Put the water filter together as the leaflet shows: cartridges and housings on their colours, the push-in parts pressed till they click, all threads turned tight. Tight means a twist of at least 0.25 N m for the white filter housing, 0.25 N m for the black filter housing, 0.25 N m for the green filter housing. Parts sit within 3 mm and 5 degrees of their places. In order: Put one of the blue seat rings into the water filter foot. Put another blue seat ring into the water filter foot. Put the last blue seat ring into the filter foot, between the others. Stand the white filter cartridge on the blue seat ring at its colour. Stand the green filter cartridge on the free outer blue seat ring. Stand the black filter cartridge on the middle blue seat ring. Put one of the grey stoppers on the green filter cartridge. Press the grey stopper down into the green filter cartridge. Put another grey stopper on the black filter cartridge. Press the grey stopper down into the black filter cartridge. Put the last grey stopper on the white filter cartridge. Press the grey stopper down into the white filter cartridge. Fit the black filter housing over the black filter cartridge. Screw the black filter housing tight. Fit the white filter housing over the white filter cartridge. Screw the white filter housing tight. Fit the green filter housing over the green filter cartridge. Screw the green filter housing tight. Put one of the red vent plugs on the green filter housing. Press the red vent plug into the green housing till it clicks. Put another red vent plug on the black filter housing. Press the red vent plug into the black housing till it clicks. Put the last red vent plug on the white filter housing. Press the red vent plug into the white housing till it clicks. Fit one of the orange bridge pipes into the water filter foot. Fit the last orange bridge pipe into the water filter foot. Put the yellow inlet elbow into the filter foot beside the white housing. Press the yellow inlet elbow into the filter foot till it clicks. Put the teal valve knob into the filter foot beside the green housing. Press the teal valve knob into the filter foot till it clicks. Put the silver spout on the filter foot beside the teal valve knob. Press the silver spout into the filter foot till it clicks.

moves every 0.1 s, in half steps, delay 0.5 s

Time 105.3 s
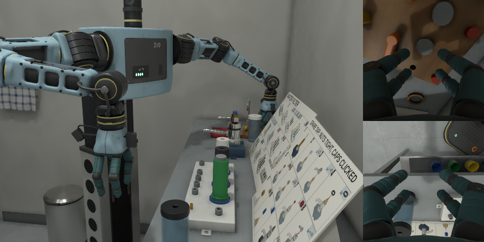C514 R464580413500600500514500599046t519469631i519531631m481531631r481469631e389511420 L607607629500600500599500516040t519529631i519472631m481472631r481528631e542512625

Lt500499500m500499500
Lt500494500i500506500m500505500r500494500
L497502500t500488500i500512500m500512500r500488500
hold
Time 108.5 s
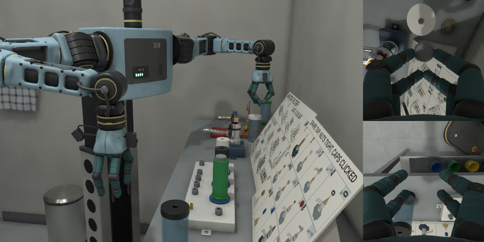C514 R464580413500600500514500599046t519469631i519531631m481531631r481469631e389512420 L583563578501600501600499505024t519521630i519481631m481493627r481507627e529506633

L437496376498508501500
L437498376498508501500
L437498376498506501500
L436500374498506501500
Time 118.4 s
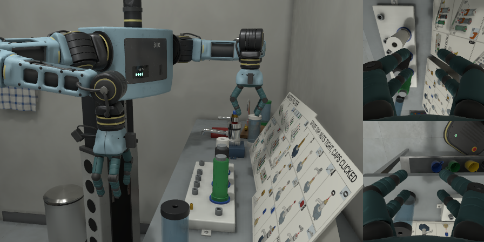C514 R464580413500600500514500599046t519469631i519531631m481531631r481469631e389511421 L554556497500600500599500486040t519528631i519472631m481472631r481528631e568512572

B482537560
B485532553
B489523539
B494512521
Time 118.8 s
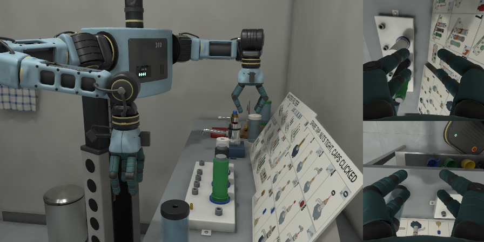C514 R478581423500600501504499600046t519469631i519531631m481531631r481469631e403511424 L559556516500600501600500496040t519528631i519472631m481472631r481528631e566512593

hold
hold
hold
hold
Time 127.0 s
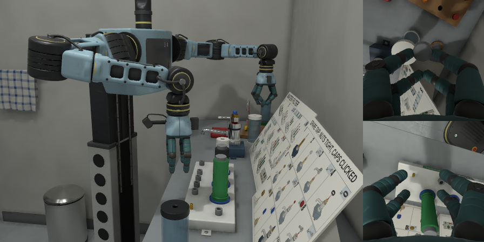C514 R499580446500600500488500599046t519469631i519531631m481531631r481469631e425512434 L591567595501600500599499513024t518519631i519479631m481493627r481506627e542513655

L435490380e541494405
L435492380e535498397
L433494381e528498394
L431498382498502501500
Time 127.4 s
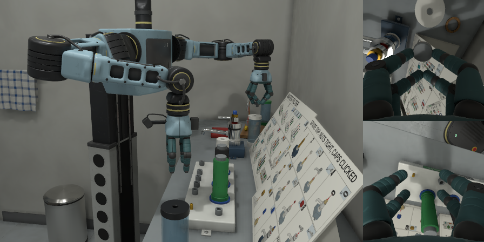C514 R499580446500600500488500599046t519469631i519531631m481531631r481469631e425512434 L579562570500600500599500513024t518519631i519479631m481493627r481506627e553514640

L431500382
L431502382
L431504382
L431508385
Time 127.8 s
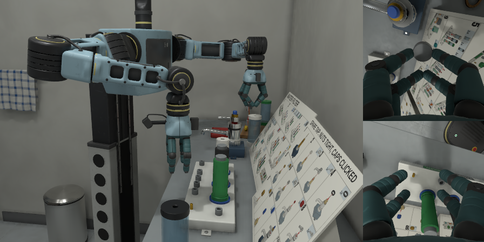C514 R499580446500600500488500599046t519469631i519531631m481531631r481469631e425512434 L569560551500600501599500513024t518519631i519479631m481493627r481506627e558513626

L431512385
L430520388
L434526392
L445534412
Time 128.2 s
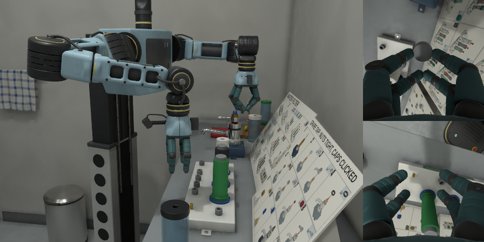C514 R499580446500600500488500599046t519469631i519531631m481531631r481469631e425512434 L555561527500600501599500512024t518519631i519479631m481493627r481506627e560514600

L459536436
L477528465
L491514487
hold
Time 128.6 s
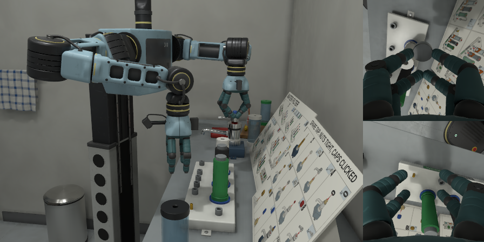C514 R499580446500600500488500599046t519469631i519531631m481531631r481469631e425512434 L542563506499600501599500512024t518519631i519479631m481493627r481506627e554514578

hold
hold
L502510506499500498500
L503520508
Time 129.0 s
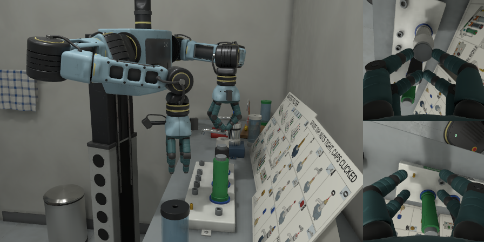C514 R499580446500600500488500599046t519469631i519531631m481531631r481469631e425511434 L535569494500600501599500512024t518519631i519479631m481493627r481506627e549516570

L504526509
L502524506
L501522504
L500520503
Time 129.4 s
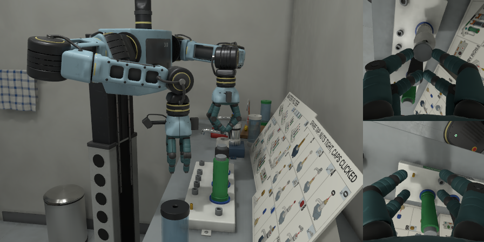C514 R499580446500600500488500599046t519469631i519531631m481531631r481469631e425512434 L535569494500600500599500512024t518519631i519479631m481493627r481506627e549516570

hold
hold
L500506503
hold
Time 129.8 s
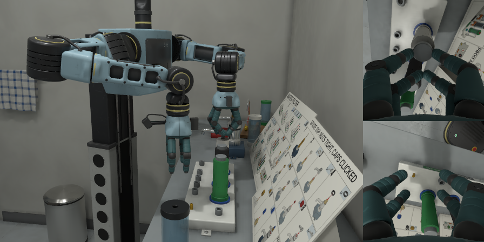C514 R499580446500600500488500599046t519469631i519531631m481531631r481469631e425512434 L536574495500600500599500512024t518519631i519479631m481493627r481506627e549518571

hold
Lt500492498i500514496m500502500
Lt500497500i500505499m500501500r500499500
Lt500501500i500499500m500499500r500501500
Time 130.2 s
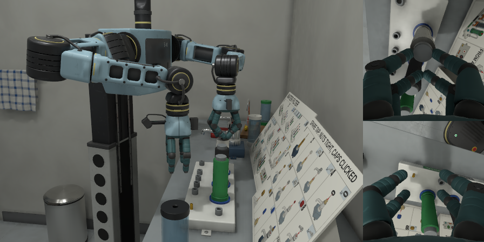C514 R499580446500600500488500599046t519469631i519531631m481531631r481469631e425511434 L536575495500600500599500512024t518519631i519479631m481493627r481506627e549519571

L500502503t500503500i500497500m500497500r500503500
L500484503t500505500i500495500m500495500r500505500
L498466504t500507500i500494500m500488502r500513502
L495466503t500504500i500496500m500487503r500514503
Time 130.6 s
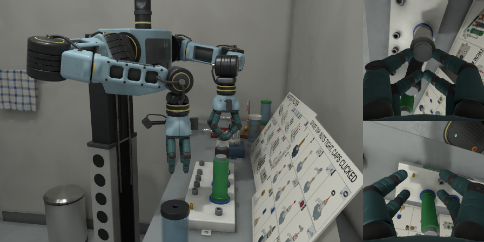C514 R499580446500600500488500599046t519469631i519531631m481531631r481469631e425511434 L536575495500600500599500512024t518519631i519479631m481493627r481506627e549519571

L495478503t500501500i500501500m500488503r500512503
L495492503r500508502
Lm500495501
Lr500503501
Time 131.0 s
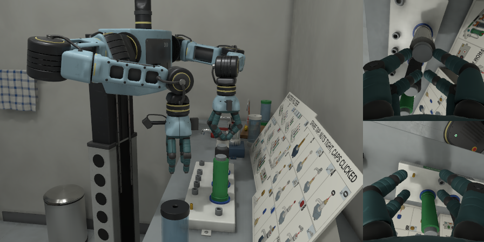C514 R499580446500600500488500599046t519469631i519531631m481531631r481469631e425512434 L536575495500600500599500512031t518522631i519475631m481490627r481509627e549519571

hold
hold
L498498504t500495500i500505500m500504501r500495500
hold
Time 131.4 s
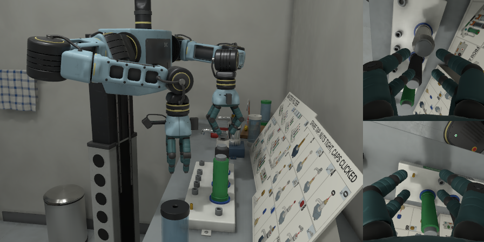C514 R499580446500600500488500599046t519469631i519531631m481531631r481469631e425512434 L535571495500600500599500512036t518526631i519473631m481477630r481523630e549517571

Lt500495500i500505500m500504500r500495500
Lt500495500i500505500m500505500r500495500
Lt500495500i500505500m500506500r500495500
L497498502t500495500i500505500r500495500
Lt500495500i500505500m500505500r500495500
Lt500495500i500505500m500505500r500495500
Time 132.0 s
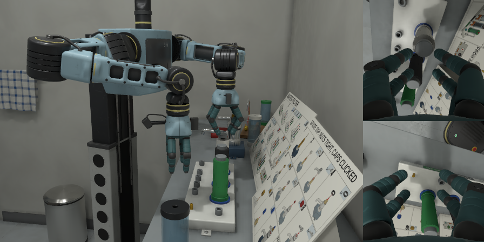C514 R499580446500600500488500599046t519469631i519531631m481531631r481469631e425512434 L535571495500600500599500512027t518521631i519478631m481478631r481521631e549517571

Lt500495500i500505500m500505500r500495500
Lt500495500i500505500m500505500r500495500
L500502503t500495500i500505500m500505500r500495500
L500506503t500495500i500505500m500505500r500495500
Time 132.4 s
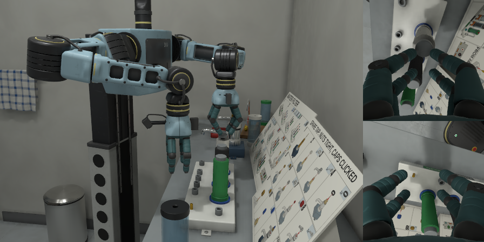C514 R499580446500600500488500599046t519469631i519531631m481531631r481469631e425512434 L535571495500600500599500512017t518516631i519483631m481483631r481517631e549517571

L500512503t500495500i500505500m500505500r500495500
L500518503t500498499i500503499m500502499r500498499
L498530504t500495498i500509497m500508497r500492497
L498542504t500495497i500509496m500509496r500492496
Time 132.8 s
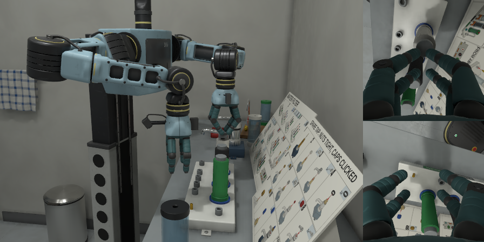C514 R499580446500600500488500599046t519469631i519531631m481531631r481469631e425512434 L535571495500600500599500512006t518510631i519488631m481488631r481511631e549517571

L500544503t500492496i500515493m500514493r500486493
L502538503t500490496i500517492m500516492r500484492
hold
L504532502498500501500
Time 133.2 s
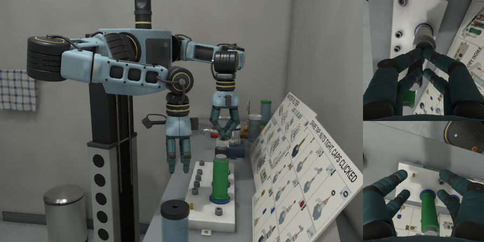C514 R499580446500600500488500599046t519469631i519531631m481531631r481469631e425511434 L535573495500600500599500512000t519505631i519492631m481493631r481507631e549518571

L504518502
R503500500 L503502500500500500500
R503500500 L503502500
hold
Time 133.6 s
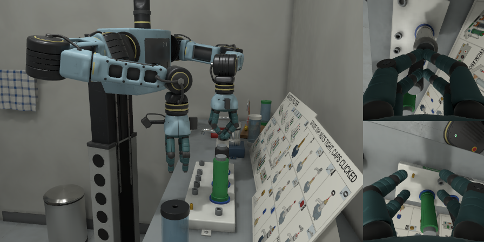C514 R498580446500600500488500599046t519469631i519531631m481531631r481469631e425511434 L535575495500600500599500512000t518505629i519494629m481494631r481505630e549519570

hold
hold
L500496503
L501468504497500500500
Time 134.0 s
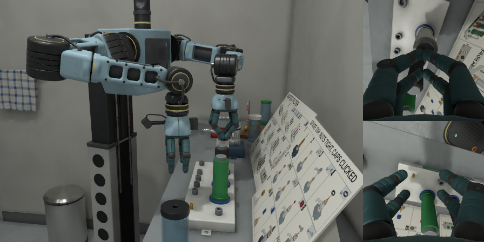C514 R499581446500600500488500599046t519469631i519531631m481531631r481469631e425512434 L535574495500600502599500512000t518504630i519494630m481494631r481505630e548518570

L501438504494500499500
L499442506
L499466506
hold
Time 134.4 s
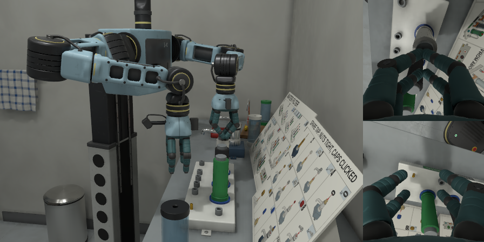C514 R499581446500600500488500599046t519469631i519531631m481531631r481469631e425512434 L535574495500600502599500512000t518504630i519494631m481494631r481505630e548518570

hold
hold
R498494477500498500500t500494500i500506500m500507500r500493500 L510486525t500492497i500513494m500512495r500488495
R497488448500496500500t500490500i500510500m500510500r500490500 L523472553t500498499i500505498m500504498r500497498
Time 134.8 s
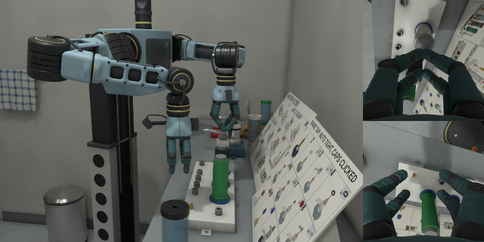C514 R499581446500600500488500599046t519469631i519531631m481531631r481469631e425512434 L535566495500600499599500512000t518504631i519493631m481494631r481505630e550515571

R497478419500492500500 L537466587t500499499i500504498m500503498
R497470402500486500500 L547470609r500497498
R498462389497484500500 L554478621
R497460385497484500500 L557484626
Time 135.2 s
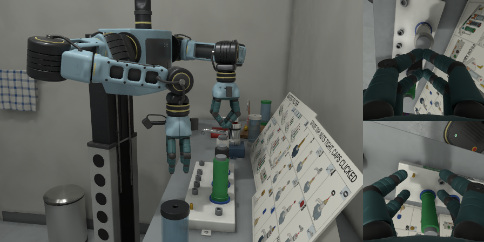C514 R499581446500600500488500599046t519469631i519531631m481531631r481469631e425512434 L535565495500600499599500512000t518504631i519493631m481494631r481505630e550514571

R497460385497484500500 L556490627i500504498
R498460384497482500500 L554494626
R498462384498482501500 L553496627t500498499
R498468386498484501500 L554498628
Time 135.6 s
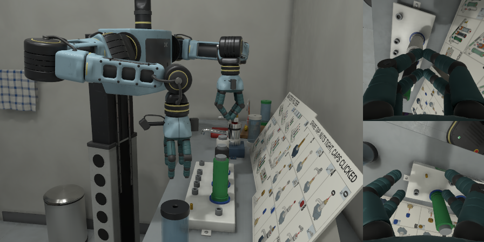C514 R499577433500600501483499599064t519459631i519540631m481540631r481460631e423512434 L541561507501600499599500512000t518505631i519493631m481493631r481506630e556513583

R499486405497486500500 L554502628
R499502430497488500500 L554504628503500500500
R500508458 L551508628
L551512628
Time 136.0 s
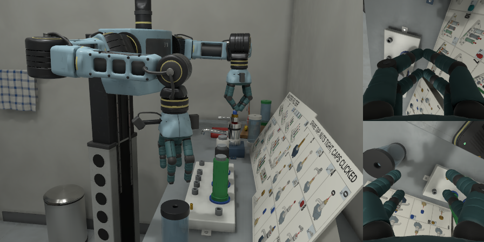C514 R498570409500600501471499596066t519459631i519541631m481540631r481459631e426510433 L553558532501600498599500512000t518505631i519493631m481493630r481506630e560513612

L551516628503500500500
R500498503497500500500 L551522628
L551528623r500497498
L548534616m500503498
